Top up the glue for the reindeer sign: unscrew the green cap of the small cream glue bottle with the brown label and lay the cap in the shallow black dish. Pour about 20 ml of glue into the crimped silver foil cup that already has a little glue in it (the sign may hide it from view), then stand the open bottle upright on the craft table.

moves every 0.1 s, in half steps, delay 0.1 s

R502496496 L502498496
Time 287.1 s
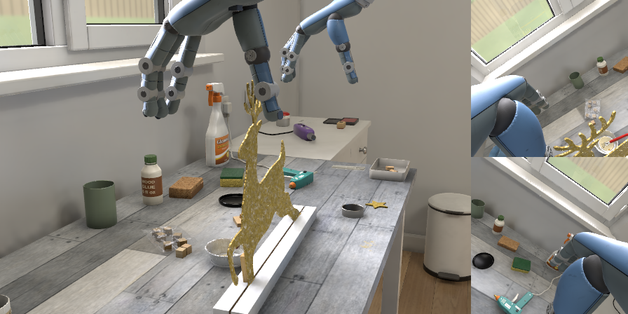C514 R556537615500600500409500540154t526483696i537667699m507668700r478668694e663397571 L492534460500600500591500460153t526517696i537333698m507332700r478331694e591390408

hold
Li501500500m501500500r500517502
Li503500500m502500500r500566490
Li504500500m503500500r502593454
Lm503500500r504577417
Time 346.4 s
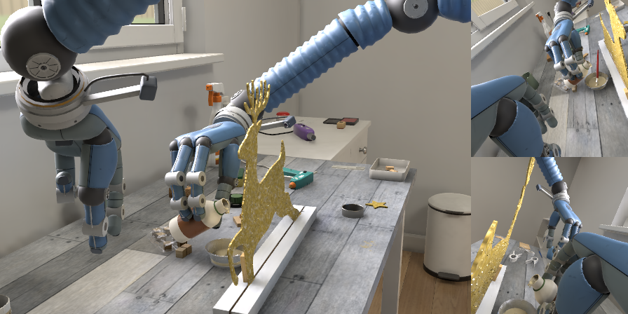C514 R483590492489585449443452433043t526539698i542607699m511608699r481569590e595494536 L448577440500600500511500401034t526456698i542395700m511395699r482435606e539456393

R507486502493504495500
R507480505484510490500
R506470511474516480500
R507464512466522476500
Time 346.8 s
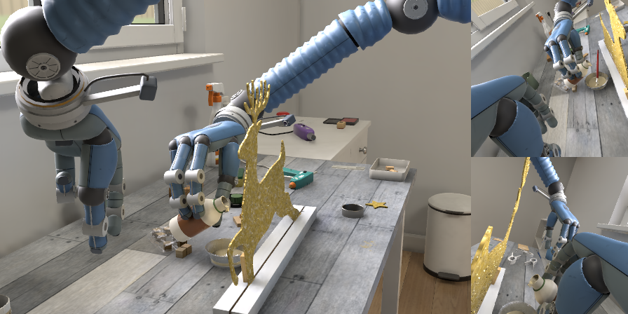C514 R483589492491583446439452437043t526539698i542607699m511608699r481569590e595494537 L448577440500600500511500401034t526456698i542395700m511395699r482435606e539456393

R507460518459526471500
R507460525456532468500e513528541
R506470549457536465500e516526549
R505480573458542464500
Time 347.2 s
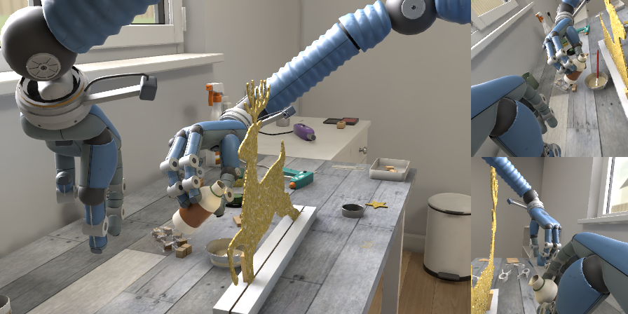C514 R483584493494573432426451453043t526539698i542607699m511608699r481569590e596495541 L448577440500600500511500401034t526456698i542395700m511395699r482435606e539456393

R503496606462546466500
R502508624465550466500
R502514637468550467500
R502518640468552467500
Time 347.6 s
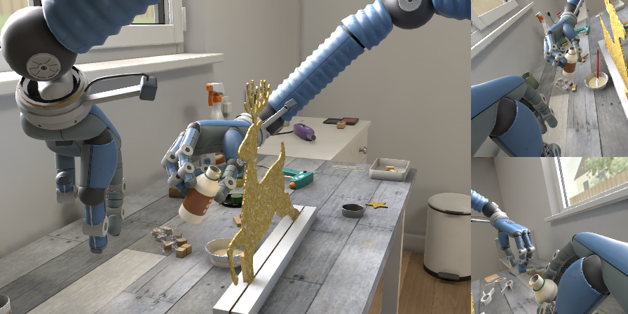C514 R482582508488558419408462486043t526539698i542607699m511608699r481569590e599492551 L448577440500600500511500401034t526456698i542395700m511395699r482435606e539456393

R502516640470552465500
R502516637470552465500
R502514630471548467500e526510551
R503514618475544469500
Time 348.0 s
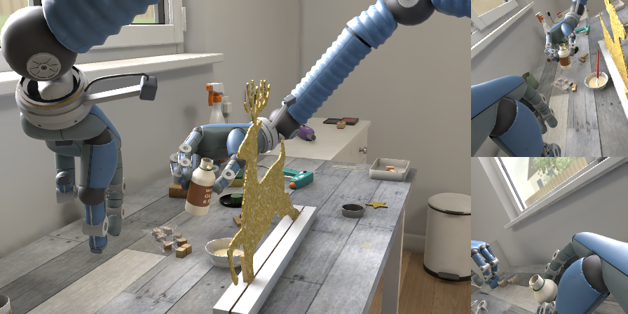C514 R481585529475546415403481518043t526539698i542607699m511608699r481569590e603490561 L448577440500600500511500401034t526456698i542395700m511395699r482435606e539456393

R505512602479536474500
R505508583484530480500
R504504553490520488500
hold
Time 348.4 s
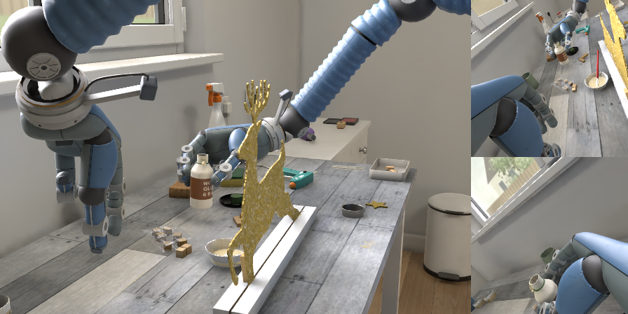C514 R480587545465540416407498538043t526539698i542607699m511608699r481569590e607488569 L448577440500600500511500401034t526456698i542395700m511395699r482435606e538456393

R502496509
R504494502502502499500
hold
hold
